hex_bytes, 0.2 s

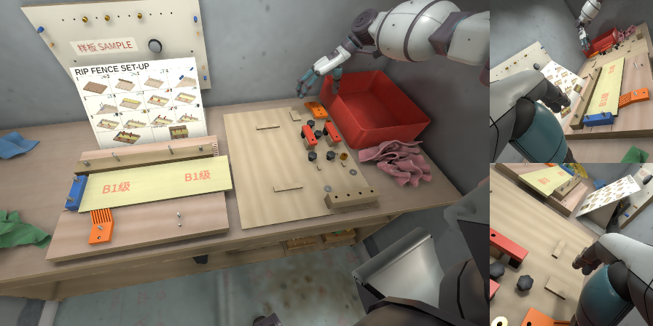R 297 525 742, -2 100 0, -98 -2 -17, 119, tips 21 -15 151, 30 131 153, 6 132 154. L -711 415 188, 26 94 23, -71 35 -62, 119, tips 21 14 152, 30 -130 154, 6 -130 154. Base. Head -27 54. Camera 656, 0 81 59, 100 0 0

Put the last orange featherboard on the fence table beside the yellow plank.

82381D832800800800000800800800800800800800800800800800800800800800000800800800800800800800800800800800800800800
